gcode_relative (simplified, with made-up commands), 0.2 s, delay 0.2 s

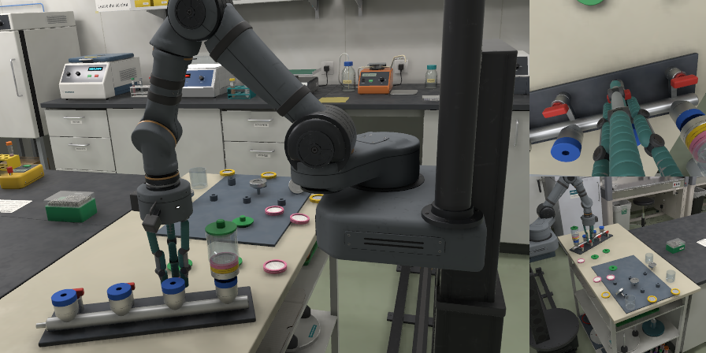R 452 136 60, 0 0 -100, -58 -81 0, 28. Base. Camera -25 944 564, 30 -90 -31, -95 -30 -6

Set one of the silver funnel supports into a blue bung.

G91 G1 X0.9 Y-15.6 Z16.4 A0.0 B0.0 C0.0 S67.4
